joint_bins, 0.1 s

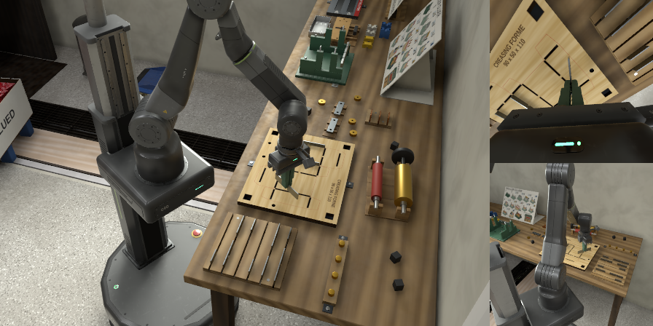R joints -40 32 105 0 43 48, 401 204 59, 0 -1 -100, -13 -99 1, 2. Torso joints 474. Base. Camera 1048 -541 1039, -55 49 -68, 67 74 0

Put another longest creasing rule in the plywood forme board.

121 129 126 127 129 121 0 128 128 128 128
